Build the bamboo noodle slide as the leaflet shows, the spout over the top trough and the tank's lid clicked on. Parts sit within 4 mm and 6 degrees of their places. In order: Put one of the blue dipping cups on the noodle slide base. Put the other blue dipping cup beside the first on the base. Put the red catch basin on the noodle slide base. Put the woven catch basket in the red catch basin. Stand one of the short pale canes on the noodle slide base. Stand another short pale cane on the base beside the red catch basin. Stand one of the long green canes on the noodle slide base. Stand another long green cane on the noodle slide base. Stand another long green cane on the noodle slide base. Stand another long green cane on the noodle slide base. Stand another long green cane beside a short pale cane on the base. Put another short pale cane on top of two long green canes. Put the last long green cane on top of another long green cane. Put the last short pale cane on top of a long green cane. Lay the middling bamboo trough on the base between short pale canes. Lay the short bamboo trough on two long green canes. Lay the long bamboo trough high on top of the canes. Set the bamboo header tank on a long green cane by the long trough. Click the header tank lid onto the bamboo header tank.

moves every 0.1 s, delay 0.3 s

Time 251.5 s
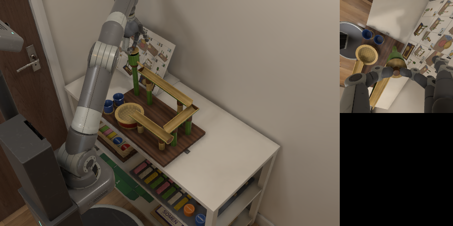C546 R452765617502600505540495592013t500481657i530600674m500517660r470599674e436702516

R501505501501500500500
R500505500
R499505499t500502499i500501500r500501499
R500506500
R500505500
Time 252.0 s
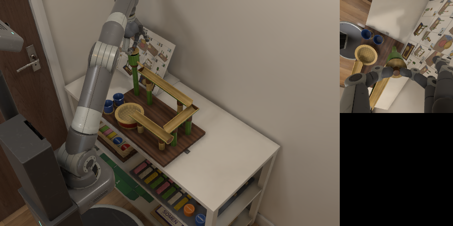C546 R452767617502600505540494592013t500481657i530600673m500517660r470601673e436703516

hold
hold
hold
R501503500
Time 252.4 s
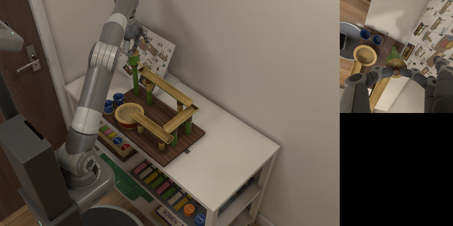C546 R452769617502600505540494592013t500481657i530602673m500517660r470601673e436702516

R500506500
R500508500t500503499i500499500r500499501
R501510500t500504499i500497501m500493497r500497502
R501511500t500505499i500496502m500491496r500495502
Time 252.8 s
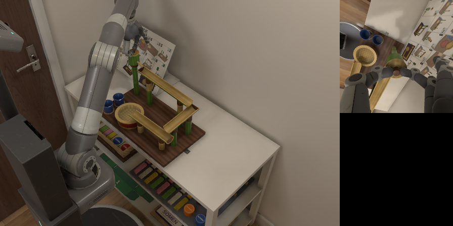C546 R452769617502600506540494592013t500481657i530602673m500517660r470602673e437702515

R501513501t500505499i500496502m500488495r500495502
R501514501t500507498m500485493
R501515501t500508498i500498501m500482492r500498501
Rt500509498i500498501
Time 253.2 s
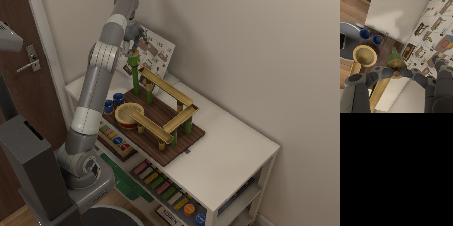C546 R452770617502600506540494592012t500482655i530598675m500518659r470597675e437702515

Rm500481492
hold
hold
hold
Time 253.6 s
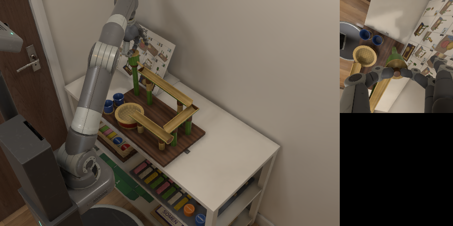C546 R452770617502600506540494592012t500483654i530595676m500518658r470595676e437702515

R501510501
R501505501
R501501501
R501499501
R501498501t500508497i500499500m500484492
R500497500m500485493r500499501
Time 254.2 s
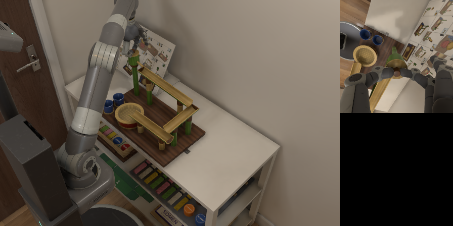C546 R452770617502600505540494592011t500482655i530595676m500517659r470595676e436702516

R500497500t500505498i500498501m500491495r500498501
Rt500502500m500495498
Ri500501500r500501500
Rt500502499i500504498m500495498r500504498
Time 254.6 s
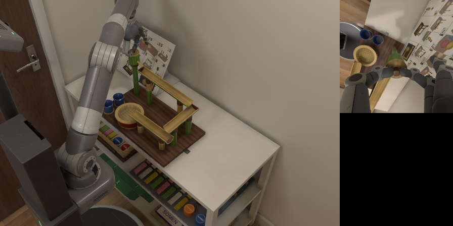C546 R452769617502600505540494592011t500482657i530594676m500516660r470595676e436702516

Ri500506497r500505498
Ri500506497m500495498r500505497
Ri500505497r500505497
Ri500504498m500496498r500505498
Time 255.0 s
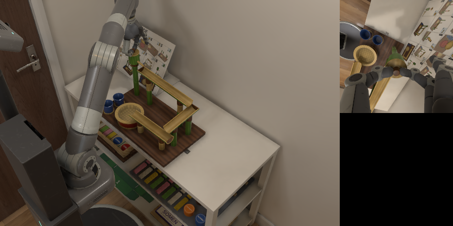C546 R452769617502600505540494592013t500481658i530595676m500517661r470595676e436702516

R500501499i500504498r500504498
R500502499
hold
hold
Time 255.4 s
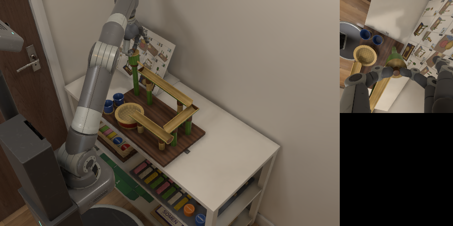C546 R452769617502600505540494592013t500481657i530601673m500517661r470602673e436702516

R500500500
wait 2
Rt500501500m500498499
Rt500500501m500499500
Rt500498500m500501500
Rt500497500m500503500
Rt500495500m500504500
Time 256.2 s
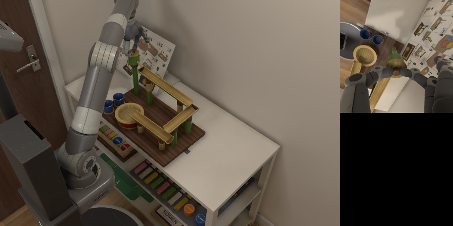C546 R452769617502600505540494592014t500481658i530604672m500518661r470604672e436702515

Rt500494500i500506497m500505499r500506497
Rt500494501i500513492r500513492
Rt500495500i500515489r500515490
Rt500496501i500513490r500513490
Ri500509493r500509493
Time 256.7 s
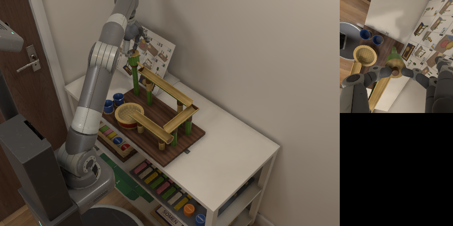C546 R452769617502600505540494592025t500475657i530610669m500523660r470610669e436702515

Rt500498501i500506495r500506495
R500499500
hold
R500499500t500501500i500503497
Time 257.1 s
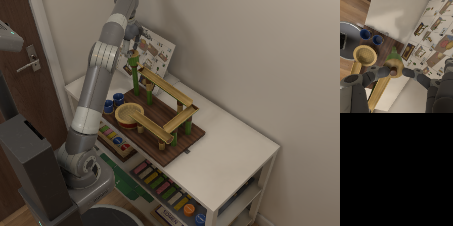C546 R452769617502600505540494592028t500472658i530623658m500524660r470623659e436702515

R500498500t500502500
R500497500
R500496500t500502500i500505496
R500494500
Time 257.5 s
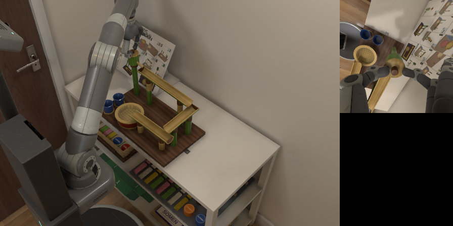C546 R452769617502600505540494592028t500472658i530621660m500524660r470625657e436702516

R500491500i500503497
R500488500
R500490499
R500495499
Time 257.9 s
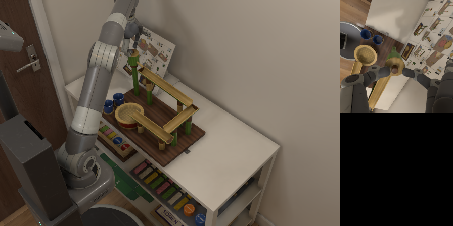C546 R452766617502600506540494592027t500474658i530625657m500524660r470625657e436702516

Ri500499501
hold
hold
hold
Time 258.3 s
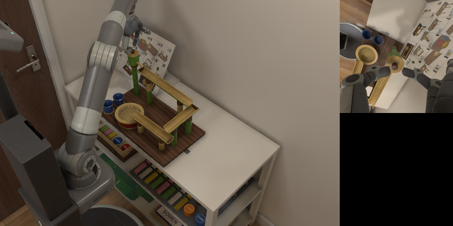C546 R452763617502600506540494592027t500474658i530625656m500524660r470625657e435702516

R500492500t500498500m500502500
R500483500t500490500m500510500
R500473500t500486506m500516509
R500468500t500486509
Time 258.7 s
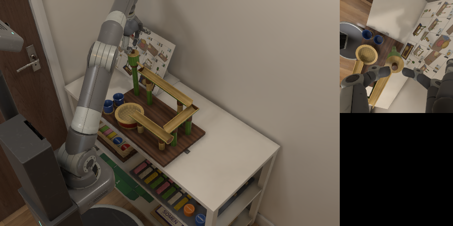C546 R452762617502600505540494592027t500474658i530624657m500524660r470625657e435702516

R500470500
R500476500t500495504
R500486500t500496502
R500495500t500497501
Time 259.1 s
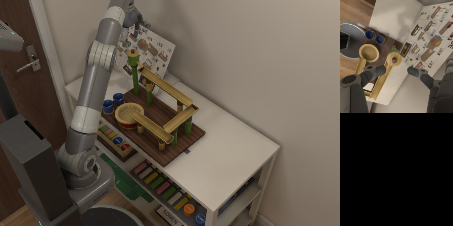C546 R452749617502600506540494592057t500459666i530624657m500540669r470625657e433703518

Rt500500499
hold
hold
hold
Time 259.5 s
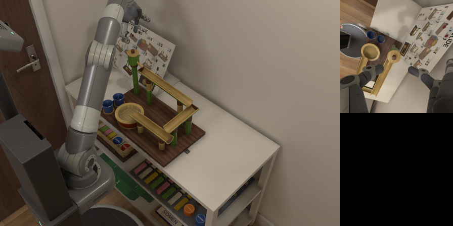C546 R452746617502600506540494592062t500455669i530624657m500540669r470625657e433704520

hold
hold
hold
hold
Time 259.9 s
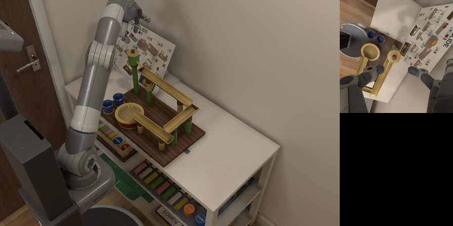C546 R452746617502600505540494592060t500457667i530624657m500540669r470625657e433704520

hold
hold
hold
hold
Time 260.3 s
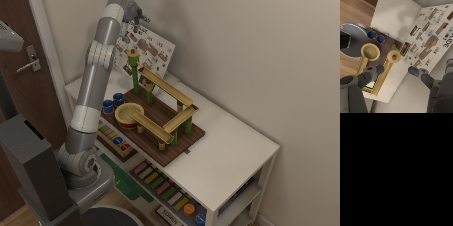C546 R452746617502600505540494592060t500457667i530624657m500540669r470625657e433704520

hold
hold
hold
hold
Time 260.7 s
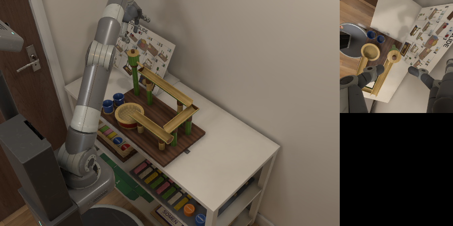C546 R452746617502600505540494592060t500457667i530624657m500540669r470625657e433704520

hold
hold
hold
hold
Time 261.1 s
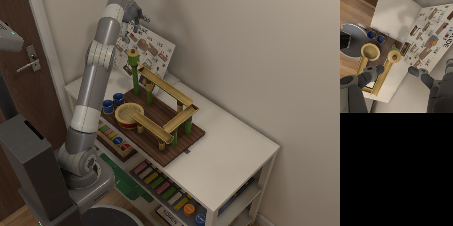C546 R452746617502600505540494592060t500457667i530624657m500540669r470625657e433704520

hold
hold
hold
hold
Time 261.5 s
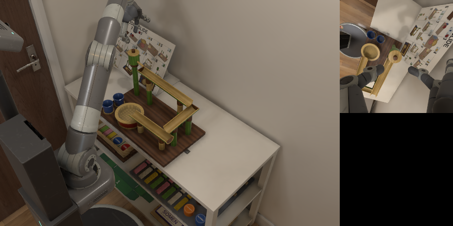C546 R452746617502600505540494592060t500457667i530624657m500540669r470625657e433704520

hold
hold
hold
hold
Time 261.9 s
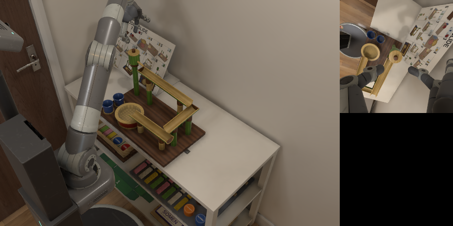C546 R452746617502600505540494592060t500457667i530624657m500540669r470625657e433704520

hold
hold
hold
hold
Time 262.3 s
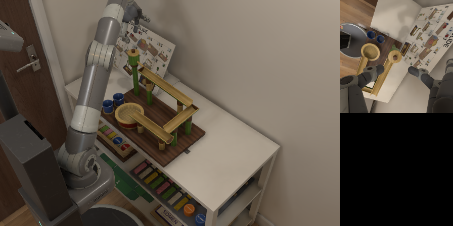C546 R452746617502600505540494592060t500457667i530624657m500540669r470625657e433704520

hold
hold
hold
hold
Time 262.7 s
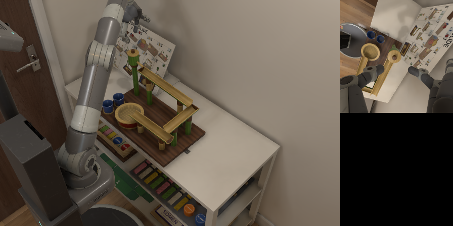C546 R452746617502600505540494592060t500457667i530624657m500540669r470625657e433704520

hold
hold
hold
hold
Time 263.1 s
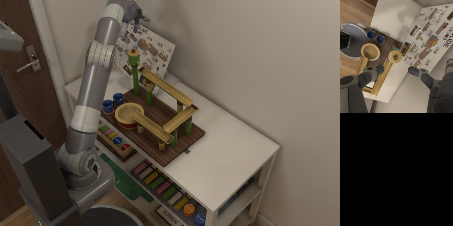C546 R452746617502600505540494592060t500457667i530624657m500540669r470625657e433704520

done
